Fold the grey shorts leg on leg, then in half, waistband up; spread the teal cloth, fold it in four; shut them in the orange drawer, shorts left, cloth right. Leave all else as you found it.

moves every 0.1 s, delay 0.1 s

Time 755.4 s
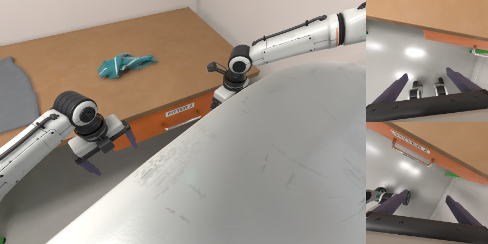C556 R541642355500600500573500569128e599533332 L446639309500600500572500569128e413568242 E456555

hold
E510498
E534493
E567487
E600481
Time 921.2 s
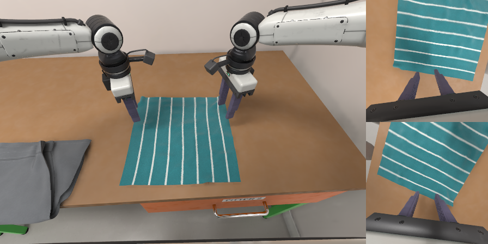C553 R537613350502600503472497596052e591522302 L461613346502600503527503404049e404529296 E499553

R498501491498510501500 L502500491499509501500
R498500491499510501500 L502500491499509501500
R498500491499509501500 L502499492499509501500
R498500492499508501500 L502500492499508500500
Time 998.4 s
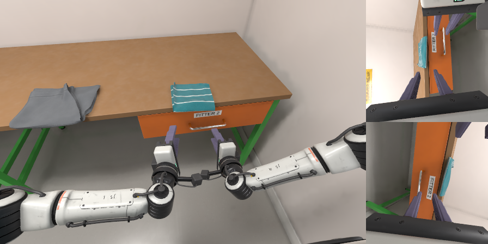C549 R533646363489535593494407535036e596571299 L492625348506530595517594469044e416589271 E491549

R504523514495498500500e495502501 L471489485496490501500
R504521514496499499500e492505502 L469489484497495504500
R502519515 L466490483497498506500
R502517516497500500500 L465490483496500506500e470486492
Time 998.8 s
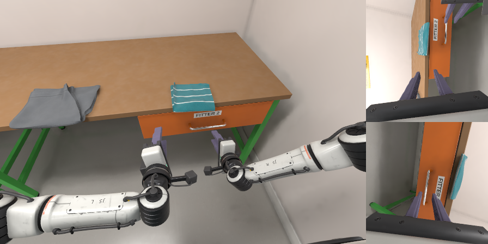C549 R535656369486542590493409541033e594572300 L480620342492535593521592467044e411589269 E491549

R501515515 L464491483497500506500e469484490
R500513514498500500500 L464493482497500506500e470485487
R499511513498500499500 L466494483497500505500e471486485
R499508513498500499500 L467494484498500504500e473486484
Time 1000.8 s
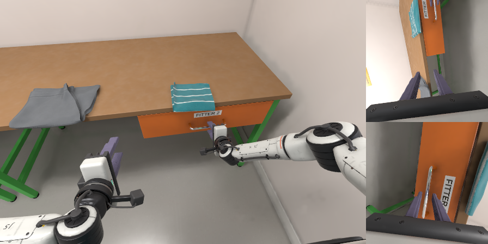C549 R534666391487547587493412546033e581576302 L450614326487543589506590458044e385575256 E491549

hold
hold
R500500500500500500467
hold
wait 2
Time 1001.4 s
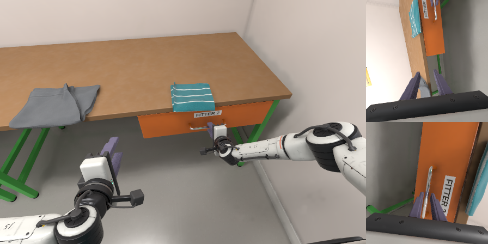C549 R533666391487547587493412546013e581576302 L450614326487543589506590458044e385575256 E491549

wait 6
R500499499
R501499497
R501499494
R501499493
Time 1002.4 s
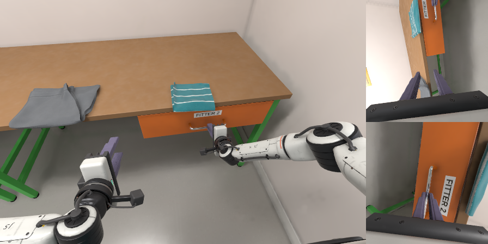C549 R534666390487547587493412546012e581576302 L450614326487543589506590458044e385575255 E491549

R501499493
R501499493
R501499493
R501499493
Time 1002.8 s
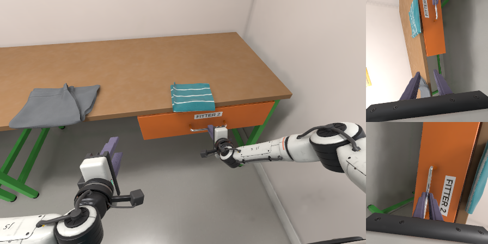C549 R534666388487547587493412546012e583576302 L450614326487543589506590458044e385575255 E491549

R501499493
R501499494
R501499494
R501499494
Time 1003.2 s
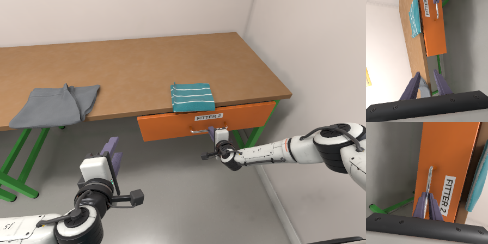C549 R534666385487547587493412546012e584576301 L450614326487543589506590458044e385575255 E491549

R501499493
R501499493
R501499493
R500499494
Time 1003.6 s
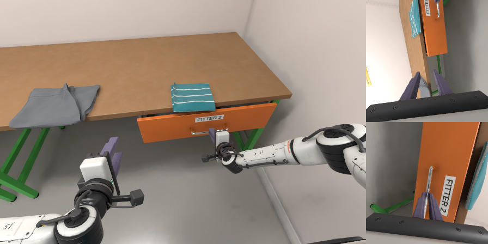C549 R535666383487547587493412546012e586576301 L450614326487543589506590458044e385575255 E491549

R500499495
hold
R500499498
hold
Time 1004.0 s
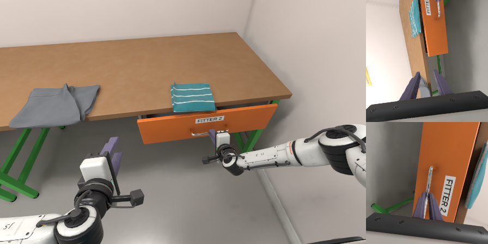C549 R535666381487547587493412546012e587576300 L450614326487543589506590458044e385575255 E491549

hold
R500499496
R501499491499500500500
R501499486
R502499484499500500500
R502500484499500500500
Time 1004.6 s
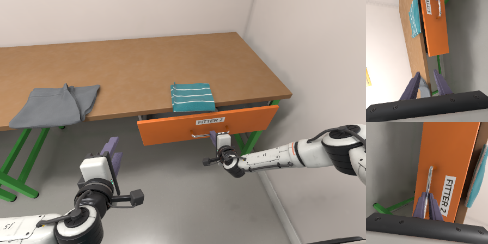C549 R536666378487548587493412547012e588576300 L450614326487543589506590458044e385575255 E491549

R502500484
R502500482498500500500
R502500480
R502500479498500500500
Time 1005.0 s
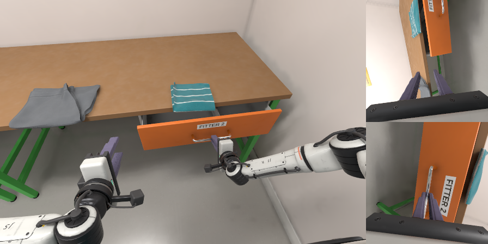C549 R537666372487548587492412548012e592575298 L450614326487543589506590458044e385575255 E491549

R502500479498500500500
R502500478498500500500
R502500476498500500500
R502500475498500500500
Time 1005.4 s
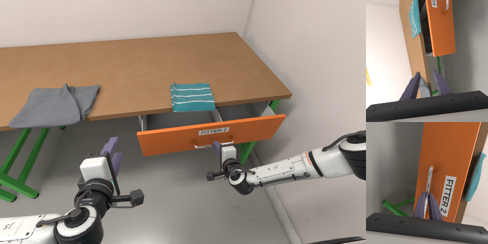C549 R538666364488551585492414550012e596575296 L450614326487543589506590458044e385575255 E491549

R502500476497499501500
R502500477
R501500477498500501500
R501500477498500500500
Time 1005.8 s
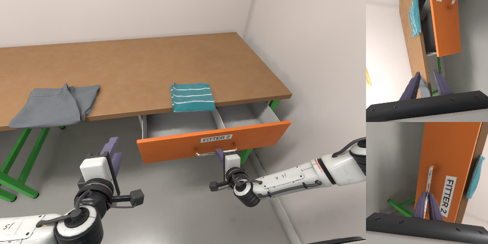C549 R540666352488553584492415553012e600575293 L450614326487543589506590458044e385575255 E491549

R501500478
R501500479498499501500
R500500481498499501500
R500501482498500501500
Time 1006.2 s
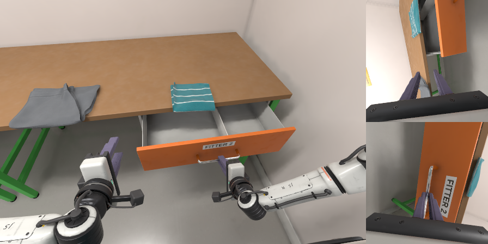C549 R541666344488555583491416554012e603576291 L450614326487543589506590458044e385575255 E491549

R500501483498500501500
R500501484
R499501484498500500500
R499501488
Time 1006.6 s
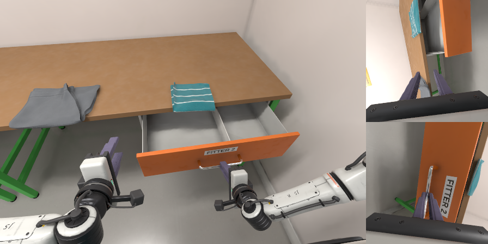C549 R542666337489556582491417555012e605577289 L450614326487543589506590458044e385575255 E491549

R498501493
R497501497499499501500
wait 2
R497501497
R498501495498499501500
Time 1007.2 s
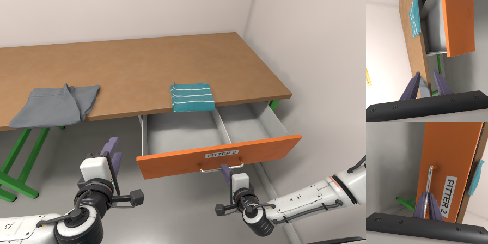C549 R543666334489557582491418556012e605577288 L450614326487543589506590458044e385575256 E491549

R498501492
R498501492498499501500
R498501492498499501500
R498501492498499501500
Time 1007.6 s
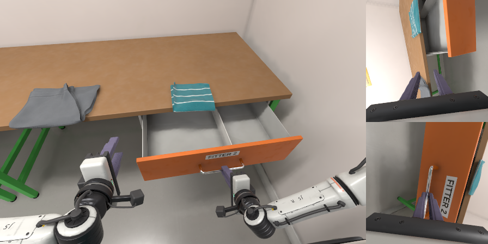C549 R543666333489557581491418557012e606577288 L450614326487543589506590458044e385575256 E491549

R498501491498499501500
R498501491498499501500
R498501491498499501500
R498501492498499501500
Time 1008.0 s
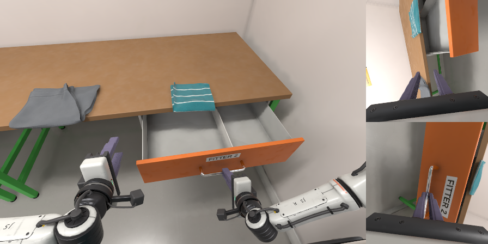C549 R543666330489559580491419558012e607577287 L450614326487543589506590458044e385575256 E491549

R497501492498499501500
R497502492498499500500
R498502491
R498502491497499500500
